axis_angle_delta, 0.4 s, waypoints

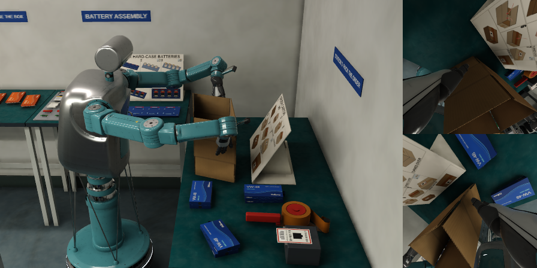R 602 -232 266, -16 99 0, -6 -1 -100, 29, tips 55 104 74, 26 143 97, 4 153 102. L 585 119 268, -11 -99 0, 6 -1 100, 30, tips 56 -104 74, 27 -144 97, 4 -153 102. Base. Camera 583 -1880 1066, -3 89 -45, 100 3 -1

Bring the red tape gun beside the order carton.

right position: -4.9 -1.9 5.0; rotation: 0.13 -0.99 0.07 25.6; gripper: 2.9; thumb: 0.0 0.0 0.0; index: 0.0 0.0 0.0; middle: 0.0 0.0 0.0
left position: -4.4 1.8 4.8; rotation: -0.09 -0.99 -0.09 25.9; gripper: 3.0; thumb: 0.0 0.0 0.0; index: 0.0 0.1 0.0; middle: 0.0 0.0 0.0
base: 0.0 0.0 0.0
